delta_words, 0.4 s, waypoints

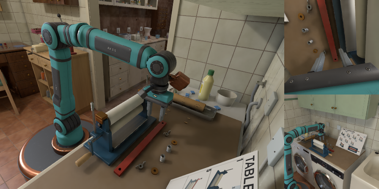R 81 381 502, 1 100 0, -82 0 58, 47. Base. Camera 510, 3 49 87, 100 -7 0

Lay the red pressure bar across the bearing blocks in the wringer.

R left 32 down 69 near 44 tipaway 0 B500500500
